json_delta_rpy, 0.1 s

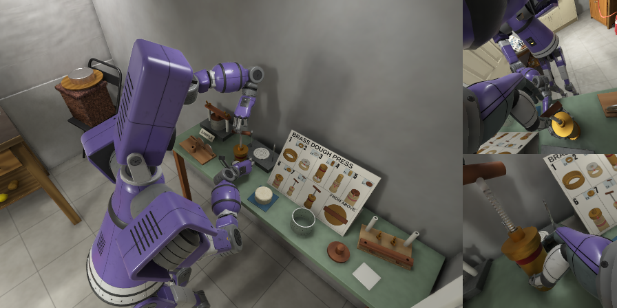R 514 220 900, 34 77 -53, 91 -41 0, 54, tips 15 12 124, 24 81 126, 7 81 126, -10 43 56. L 514 226 1114, 0 0 -100, 82 57 0, 41, tips 16 -19 124, 23 -75 126, 6 -75 125, -10 -40 65. Base. Camera -5 -516 1854, 38 60 -71, 84 -54 -1

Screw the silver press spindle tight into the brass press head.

{"right": {"grip": 0.41, "thumb": {"thumb_x": -0.2, "thumb_y": -4.5, "thumb_z": 1.9}, "index": {"index_x": -0.1, "index_y": 2.1, "index_z": 0.5}, "middle": {"middle_x": 0.0, "middle_y": 1.2, "middle_z": 0.3}}, "left": {"position": {"x": -0.3, "y": 0.4, "z": 0.6}, "grip": 0.41, "index": {"index_x": 0.5, "index_y": 1.1, "index_z": 0.0}}}
